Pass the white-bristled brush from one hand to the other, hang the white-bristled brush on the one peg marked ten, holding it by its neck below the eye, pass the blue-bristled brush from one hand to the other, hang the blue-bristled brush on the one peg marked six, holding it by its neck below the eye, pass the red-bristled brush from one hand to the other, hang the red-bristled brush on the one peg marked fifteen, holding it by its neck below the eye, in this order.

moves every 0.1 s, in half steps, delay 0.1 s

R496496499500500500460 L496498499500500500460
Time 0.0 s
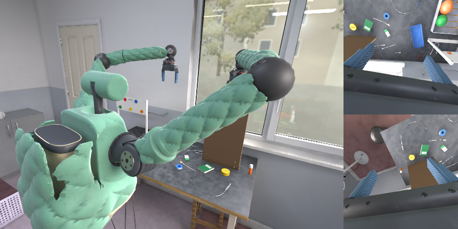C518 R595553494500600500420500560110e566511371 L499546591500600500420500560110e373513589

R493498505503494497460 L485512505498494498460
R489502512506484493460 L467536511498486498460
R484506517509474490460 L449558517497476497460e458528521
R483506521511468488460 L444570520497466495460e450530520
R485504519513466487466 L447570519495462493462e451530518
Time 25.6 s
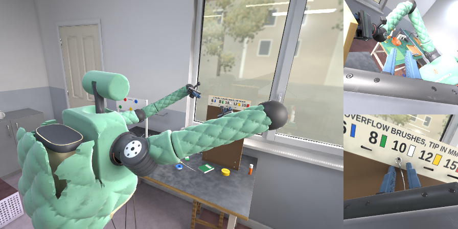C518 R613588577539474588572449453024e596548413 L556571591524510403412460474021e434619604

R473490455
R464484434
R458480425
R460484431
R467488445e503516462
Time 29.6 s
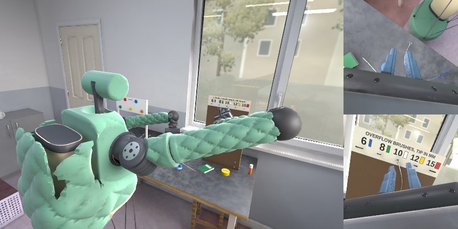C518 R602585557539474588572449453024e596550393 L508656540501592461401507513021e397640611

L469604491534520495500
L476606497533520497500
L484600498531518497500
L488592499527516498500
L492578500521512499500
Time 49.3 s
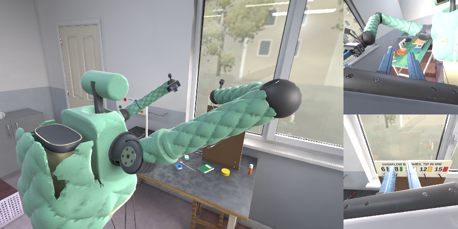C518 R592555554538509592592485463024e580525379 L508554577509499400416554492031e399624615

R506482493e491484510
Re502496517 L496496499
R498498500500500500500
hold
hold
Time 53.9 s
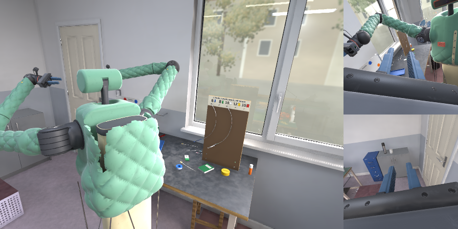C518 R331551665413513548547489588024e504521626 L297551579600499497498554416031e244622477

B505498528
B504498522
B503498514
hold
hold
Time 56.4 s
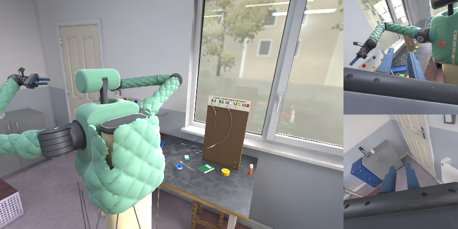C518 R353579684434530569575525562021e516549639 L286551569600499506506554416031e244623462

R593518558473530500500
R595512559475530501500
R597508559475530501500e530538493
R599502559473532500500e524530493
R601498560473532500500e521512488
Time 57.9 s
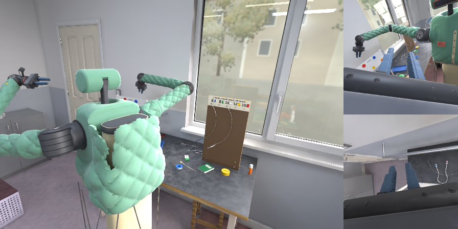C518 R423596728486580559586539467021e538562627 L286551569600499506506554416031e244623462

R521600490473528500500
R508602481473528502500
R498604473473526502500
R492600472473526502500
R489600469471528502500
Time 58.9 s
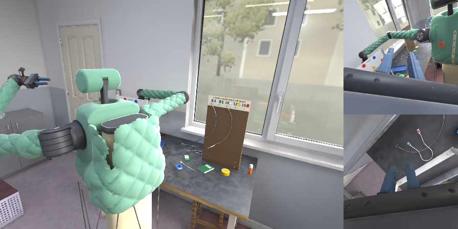C518 R425650720501599514555511417021e530587640 L286551569600499506506554416031e244623462

R491594477485514503500
R492592480489512502500
R493582484493508503500
R496572489496504501500
R498568489
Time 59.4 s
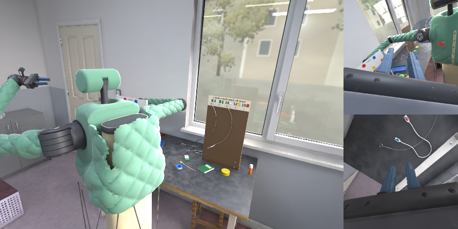C518 R422675715500600501543501410021e527603643 L286551569600499506506554416031e244623462

R498562491
R497554493
R497548493
R501540494
R501530494
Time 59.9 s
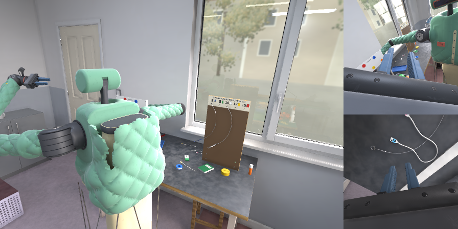C518 R421692714500600500543500410021e525613644 L286551569600499506506554416031e244623462

R501518494
hold
hold
hold
hold
R502496498
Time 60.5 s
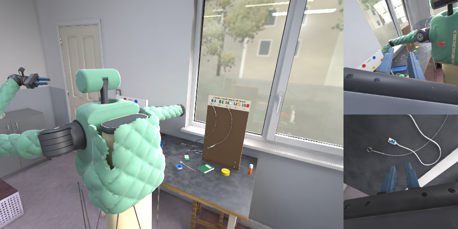C518 R421697713500600500543500410021e524615643 L286551569600499506506554416031e244623462

R502496500
R502496500
hold
hold
hold
R502510500502490500496
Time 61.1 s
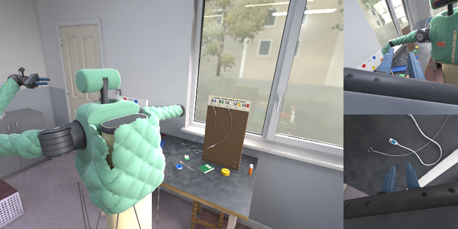C518 R421697714500600500543500410021e524616643 L286551569600499506506554416031e244623462

R503522505502480500500
R503526505500470500500
R502518502500464500500
R502514502500462500500
R501512504500462500500
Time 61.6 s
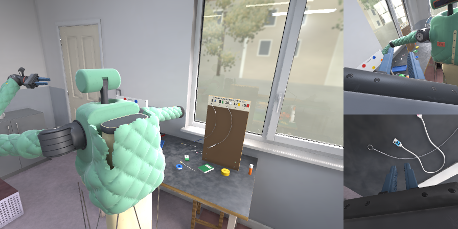C518 R421702715500600500560500420017e523620644 L286551569600499506506554416031e244623462

R501512504502462500500
R501512506502462500500
R502512509500460500500
R502510511500462500500
R501508513502462500500
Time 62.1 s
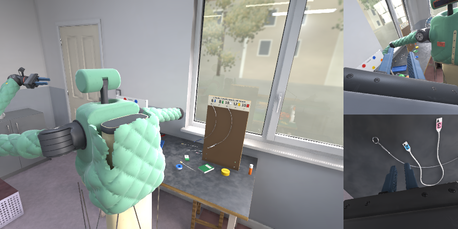C518 R421707717500600500584500445017e521624644 L286551569600499506506554416031e244623462

R501506513502462500500
R501502513500462500500
R501500515500464500500
R501502515502468500500
R501506513502472500500
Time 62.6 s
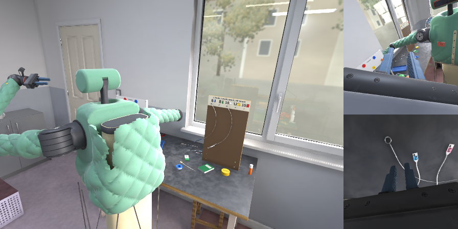C518 R421709722500600500597500477017e519628644 L286551569600499506506554416031e244623462

R502514509500480500500
R501518504500490500500
R502512502
hold
hold
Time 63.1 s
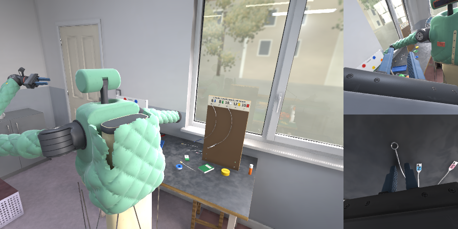C518 R421713724500600500600500492017e517631644 L286551569600499506506554416031e244623462

hold
R501498496
R500502498
R500504498500498498500
R500504498
R501506496
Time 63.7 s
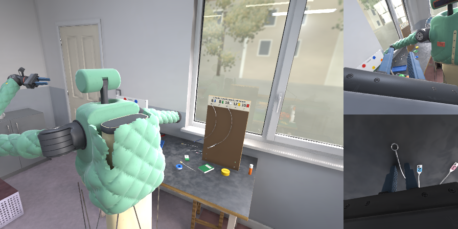C518 R421714725500600500600500492017e517632644 L286551569600499506506554416031e244623462

R501506496
R501496496
hold
hold
hold
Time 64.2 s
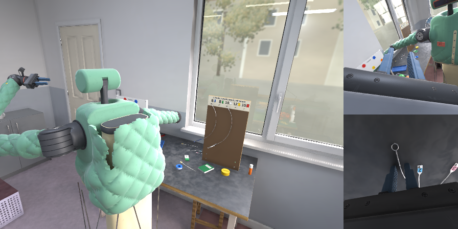C518 R421714725500600500600500492017e516633644 L286551569600499506506554416031e244623462

hold
hold
R501496496500500500483
hold
hold
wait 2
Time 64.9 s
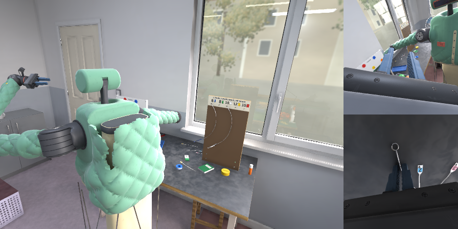C518 R420714724500600500600500492002e516633644 L286551569600499506506554416031e244623462

hold
R501494496502504500500
R500494492502510500500
R497492487500516500500
R498492483500522500500
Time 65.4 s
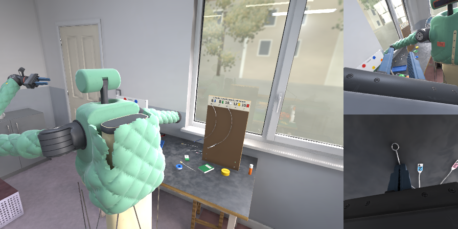C518 R420714724500600501599500488002e517632644 L286551569600499506506554416031e244623462

R496494483500524500500
R496496483500526500500
R496496481500526500500
R498494481500524500500
R498494483500524500500
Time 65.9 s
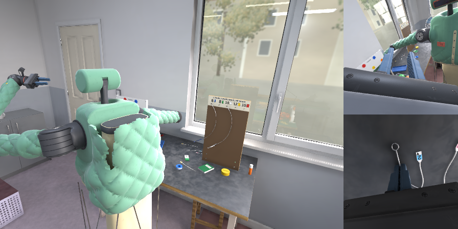C518 R419714720501600500594500466002e518632644 L286551569600499506506554416031e244623462

R496496483500524500500
R496496481500526500500
R496496483500524502500
R496494483500524502500
R496496481500524500500
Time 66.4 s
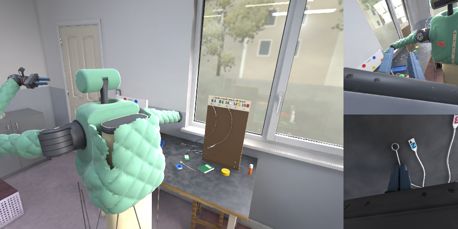C518 R417714716500600500585500447002e519631644 L286551569600499506506554416031e244623462

R496494481500526500500
R496494483498526502500
R496492483498524502500
R496490481495522503500
R496482481491520504500
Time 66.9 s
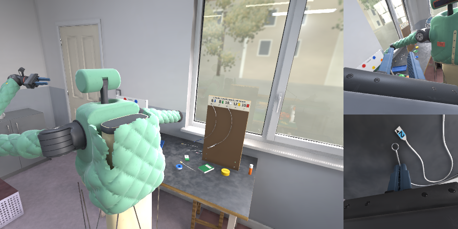C518 R416713712499600499571500429002e520630643 L286551569600499506506554416031e244623462

R494468480488516506500
R495460485488512506500
R498458491
R501468496
R501480496
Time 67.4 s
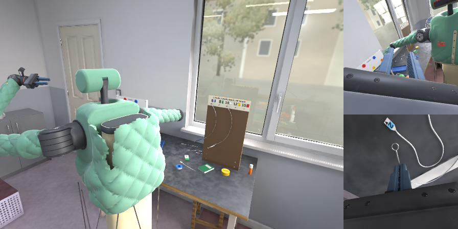C518 R414706709495599491562496422002e521627643 L286551569600499506506554416031e244623462

hold
hold
hold
hold
R507474497502500498500
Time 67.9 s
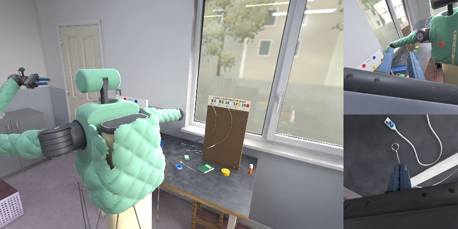C518 R414704708495599491563496422002e521626643 L286551569600499506506554416031e244623462

R513448499
R520418501505498497500
R529402500507496497500
R534392502509494496500
R540390503507490495500
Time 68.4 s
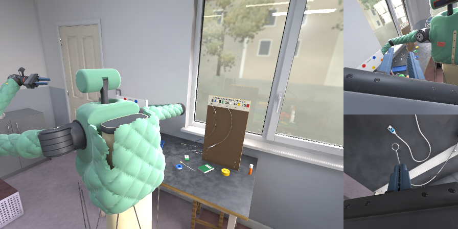C518 R419688709497600495564498423002e525613643 L286551569600499506506554416031e244623462

R548392505505484497500
R556396507504478499500
R559398503504472499500
R557398501502468500500
R556400496500464500500
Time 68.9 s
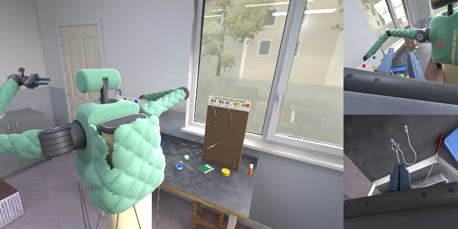C518 R432662711500600500577500436002e530575638 L286551569600499506506554416031e244623462

R557402494500462500500
R555404492500460500500
R552402489500460500500
R546398488500464498500
R540392487500468498500
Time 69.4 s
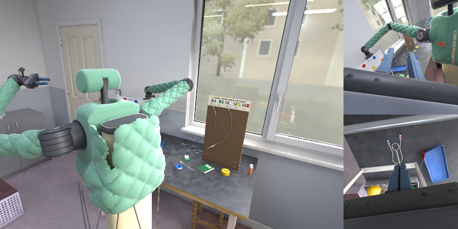C518 R446637710500600500594500466002e536555626 L286551569600499506506554416031e244623462

R532390487500472500500e509474477
R528386486500474500500e504474480
R522386486500482500500e501478486
R515386487500488500500e495482493
R513384487e491478494
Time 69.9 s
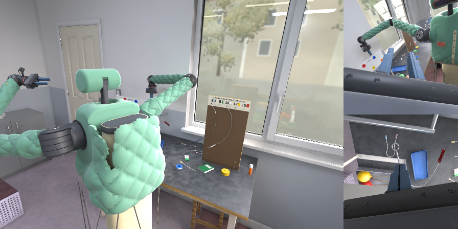C518 R453609707500600500599501487002e541545615 L286551569600499506506554416031e244623462

R509388486e488478497
R507386487502498500500e488478499
R505384489502494502500e486478499
R503384488505490505500e488480499
R501384488506488508500e487484501
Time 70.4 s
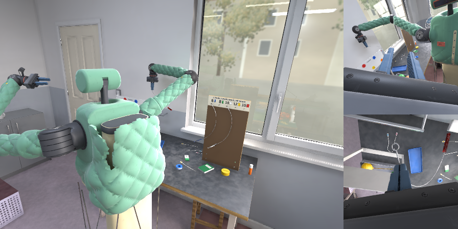C518 R455580705498600501600502491002e541537610 L286551569600499506506554416031e244623462

R498384489508484510500e489488504
R496384491508482512500e487490505
R494382490509480514500e486488507
R492384490509478512500e484486509
R490386490511478513500e479482510
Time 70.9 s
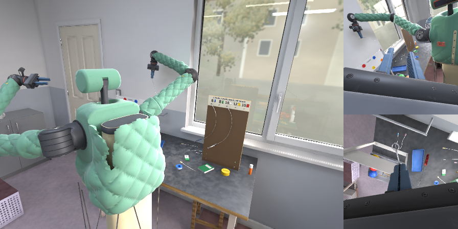C518 R454550703487599508599512508002e541534607 L286551569600499506506554416031e244623462

R490384490511480513500e473478510
R489384487509480512500e469474509
R485386486509480514500e467470511
R480386481511480515500e465466509
R475388474511480513500e464464504
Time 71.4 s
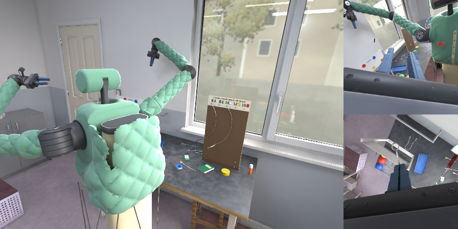C518 R450521701474596513594522527002e537528607 L286551569600499506506554416031e244623462

R468394462509480512500e465464502
R460398452509478514500e467464501 L505496497
R450412441511478515500e474470498 L525488508495502495500
R442424431511480515500e480476498 L548476521488504489500
R436444422509480512500e486486499 L569466532479506483500
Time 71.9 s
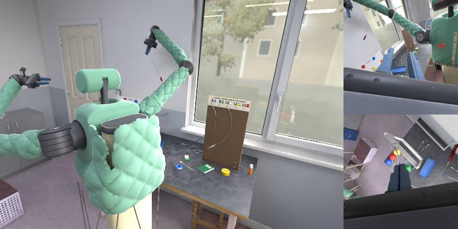C518 R440496690460590516584529547002e532520605 L289549570600497505506552415031e244623463

R433458415509478514500e494494501 L579462539474506478500
R430474410511478515500e500502502 L579462539475506476500
R427484405511480515500e503508505 L582462537473506475500
R425498405509480514500e500526527 L580460537473506475500
R426506403509478514500e498540543 L580460537473506475500
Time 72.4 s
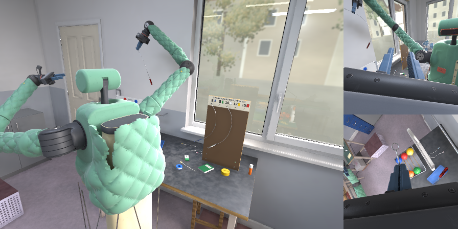C518 R422488669447584515570532564001e533519603 L309540581598478502509529405031e247623475

R429514406509478514500 L579462541473506475500
R431518406509478514500 L579462542473508475500
R433520405509478514500 L579460541475508476500
R436524401509478514500e500518518 L579460539475506476500e526504559
R439530400509480514500 L578462536472506477500
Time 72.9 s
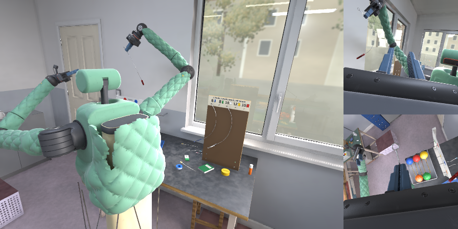C518 R403493646435575511552533579001e535528609 L330531593591459503505504400031e252624489

R443534401509480514500 L578462536472506477500
R446540404509478512500 L577462538473506475500
R449544408509478512500e497526524 L580462543473506475500
R457546416508480512500e499524520 L579462541473506475500
R466542423506484512500 L578462534475506476500
